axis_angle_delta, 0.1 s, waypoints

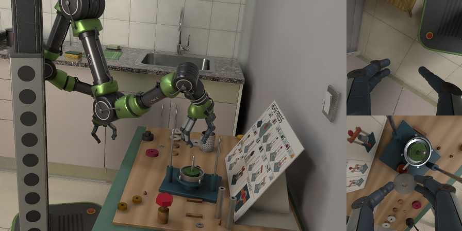R 441 -536 974, -1 0 -100, -97 -24 1, 40, tips 0 -29 145, 12 28 146, -12 28 147. L 232 228 641, 24 1 -97, -97 -5 -25, 59, tips 0 39 145, 12 -37 146, -12 -37 146. Base. Camera 5 -1633 1500, 28 89 -35, 96 -27 9

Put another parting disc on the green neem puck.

right position: -1.6 -5.1 1.1; rotation: 0.03 0.03 -1.00 2.0; gripper: 2.6; thumb: 0.0 0.8 -0.2; index: 0.0 -0.6 -0.2; middle: 0.0 -0.8 -0.2
left position: 0.0 0.0 0.0; rotation: -0.98 -0.19 0.08 0.1; gripper: 6.0; thumb: 0.0 0.0 0.0; index: 0.0 0.0 0.0; middle: 0.0 0.0 0.0
base: 0.0 0.0 0.0
